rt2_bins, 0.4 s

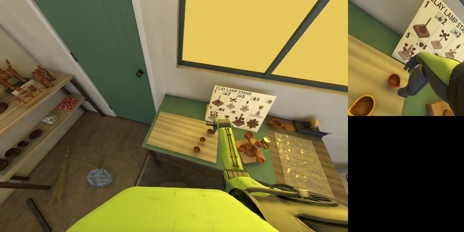R 539 -283 910, -7 1 -100, 93 -35 -7, 60, tips 14 9 124, 23 84 125, 6 84 125, -10 40 66. Base. Camera 121 2 1674, 56 2 -83, 3 -100 0

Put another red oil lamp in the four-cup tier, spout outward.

0 132 137 101 132 128 133 94 128 128 128 128 128 128 128 128 128 128 128 128 128 128 128
